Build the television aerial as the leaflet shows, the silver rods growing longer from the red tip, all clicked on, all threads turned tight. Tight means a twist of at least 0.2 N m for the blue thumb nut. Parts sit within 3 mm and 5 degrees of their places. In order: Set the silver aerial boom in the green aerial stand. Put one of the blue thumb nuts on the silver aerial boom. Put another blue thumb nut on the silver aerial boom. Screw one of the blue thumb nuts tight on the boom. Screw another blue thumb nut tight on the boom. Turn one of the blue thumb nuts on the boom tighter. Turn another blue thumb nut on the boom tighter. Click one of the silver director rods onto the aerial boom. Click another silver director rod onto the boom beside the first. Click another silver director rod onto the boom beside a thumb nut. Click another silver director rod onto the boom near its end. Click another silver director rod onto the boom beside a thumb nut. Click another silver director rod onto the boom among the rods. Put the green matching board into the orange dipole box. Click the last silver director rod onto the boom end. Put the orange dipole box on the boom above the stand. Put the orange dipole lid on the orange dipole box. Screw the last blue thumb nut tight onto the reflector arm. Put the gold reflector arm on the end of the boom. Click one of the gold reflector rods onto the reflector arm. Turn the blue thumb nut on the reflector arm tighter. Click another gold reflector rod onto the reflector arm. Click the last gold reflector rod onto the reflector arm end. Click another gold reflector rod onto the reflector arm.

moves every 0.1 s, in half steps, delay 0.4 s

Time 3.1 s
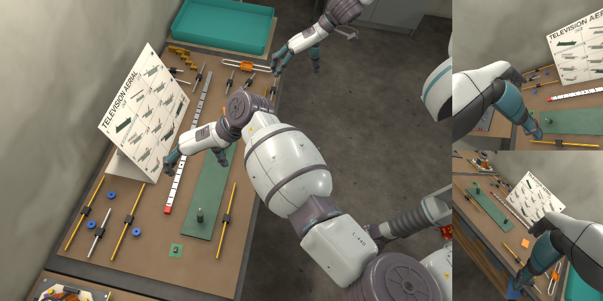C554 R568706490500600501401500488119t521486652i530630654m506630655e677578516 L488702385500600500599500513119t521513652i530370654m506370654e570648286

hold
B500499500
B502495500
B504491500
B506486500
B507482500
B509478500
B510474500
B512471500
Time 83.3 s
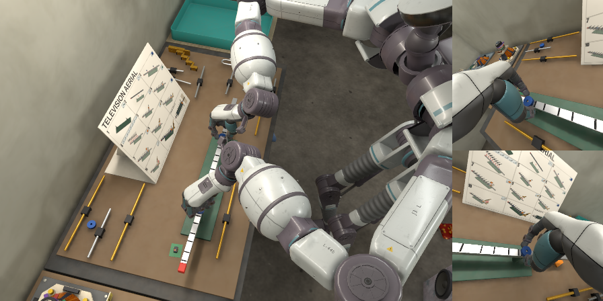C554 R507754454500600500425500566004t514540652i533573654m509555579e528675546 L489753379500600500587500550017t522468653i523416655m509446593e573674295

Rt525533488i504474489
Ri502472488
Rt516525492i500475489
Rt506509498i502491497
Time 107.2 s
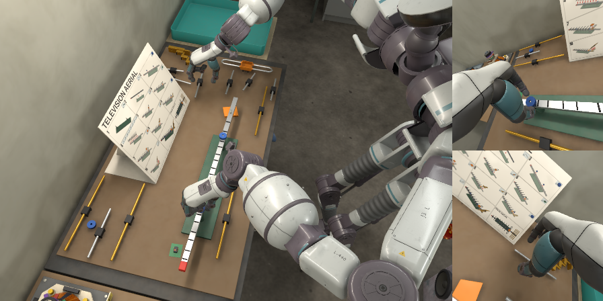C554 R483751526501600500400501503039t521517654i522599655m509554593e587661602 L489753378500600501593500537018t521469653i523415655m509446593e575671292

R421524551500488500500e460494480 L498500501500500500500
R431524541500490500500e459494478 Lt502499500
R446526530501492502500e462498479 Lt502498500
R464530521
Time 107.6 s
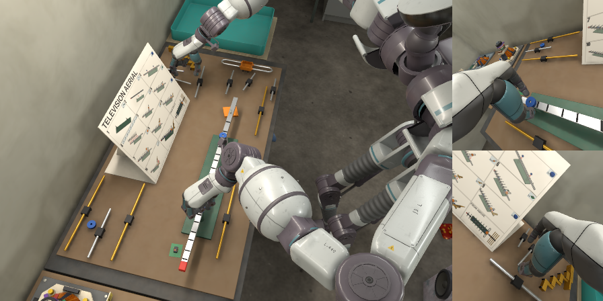C554 R464756540501600500400501493039t521517654i522599655m509554593e581661599 L489753378500600500587500549018t520469653i523415655m509446593e572672295

R481526511499498503500 L500500500t502498500
R497524502
Lt502497499
R500502500
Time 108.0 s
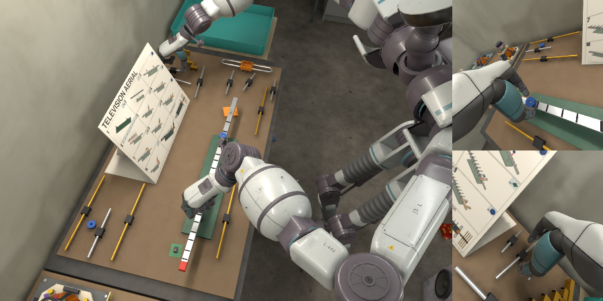C554 R452761547501600500401501487039t521517654i522599655m509554593e572661595 L489753378500600500587500549019t521470654i523415655m509446593e572672295

R500500500
hold
hold
Lt501497499
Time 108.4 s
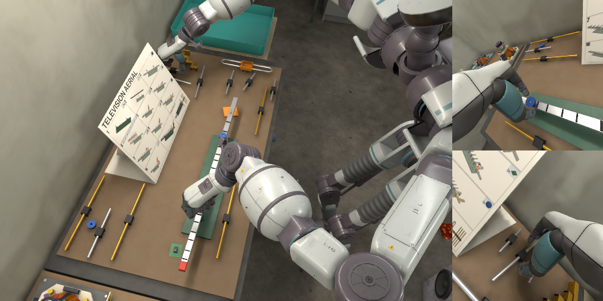C554 R452764548500600500401500486039t521517654i522599655m509554593e572662594 L489753378500600500587500549018t522469653i523415655m509446593e572672295

hold
R499500503
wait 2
Lt501496500
Lt501499500i500501500
L499500503t500501500i501505500
L502500508
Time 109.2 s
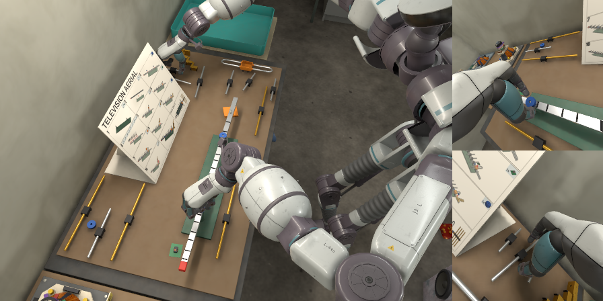C554 R452764548500600500401500486039t521517654i522599655m509554593e572662594 L489753378500600500587500549018t522469653i523415655m509446593e572672295

Li501505500
Li500505500
Li500505500
Li500505500
Lt500497500i500503499
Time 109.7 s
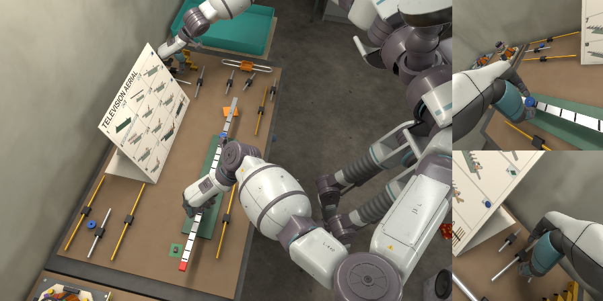C554 R452764548500600500401500486039t521517654i522599655m509554593e572662594 L490753379500600500587500549016t521470653i524420655m509446593e572672296

Lt501486497i502514495m500500498
Lt503472492i505527489m500501496
Lt504461484i508539480
L501500502500512500500t504462485m500500496
L501500502500528500500t505461485i508539480m500500496e519488482
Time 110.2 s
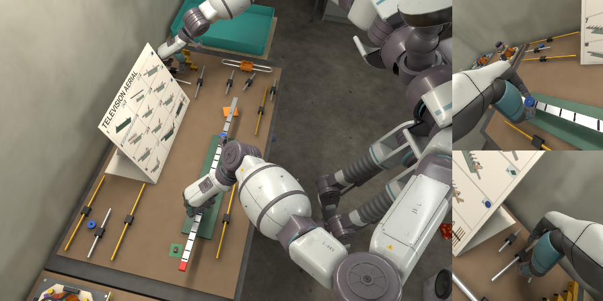C554 R452764548500600500401500486039t521517654i522599655m509554593e572662594 L490753379500600500587500549013t522468653i524424655m509446593e572672295

L503498501500536500500m500500496
L503498501500538500500m500500496
L502500499502538499500
L502500499502538499500m500500496e527488479
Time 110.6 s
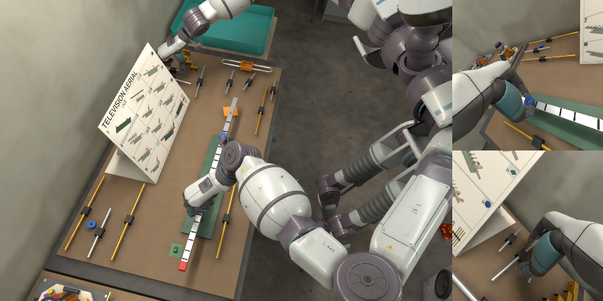C554 R452764548500600500401500486039t521517654i522599655m509554593e572662594 L489753379500600500590500544008t520464652i524426654m509446588e573671294

L502500499502536499500
L502500499502536499500m500499497
L503500498501538502500
L503500498501538502500e521486485
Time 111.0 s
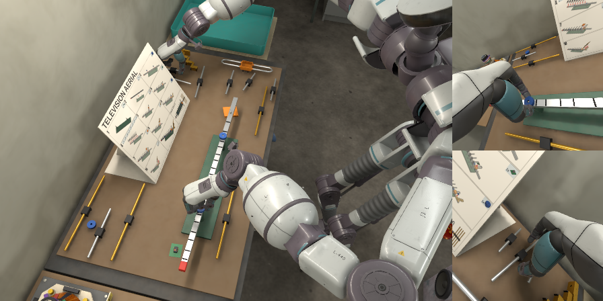C554 R452764548500600500401500486039t521517654i522599655m509554593e572662594 L489753379500600500599500517008t520464652i524426654m509446583e579669290

L503500498502538499500
L503500498501538497500
L503500498502538499500
L503500498502538499500
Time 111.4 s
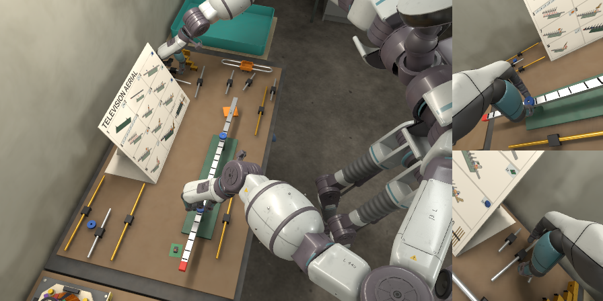C554 R452764548500600500401500486039t521517654i522599655m509554593e572662594 L489753380499600499599501490008t520464652i524426654m509445580e583667287

L503500498502536499500t508463485m500499499e502478499
L503500498500536500500
L503500498499538498500
L505500497501538497500
